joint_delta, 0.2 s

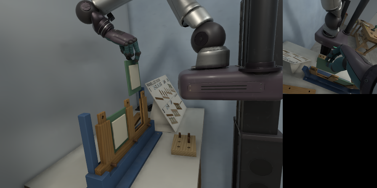R joints 23 34 58 101 164 -104 53, 338 64 386, -4 -37 -93, -100 3 3, 0, tips 15 38 124, 26 52 125, 6 53 124, -10 43 56, -22 42 51. Torso joints 821. Base. Camera 65 633 377, 39 -90 -21, -92 -38 -9

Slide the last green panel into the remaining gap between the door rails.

R501500500500499500499501t505539478i494484492m499481488r500499500l501499501 B500500500
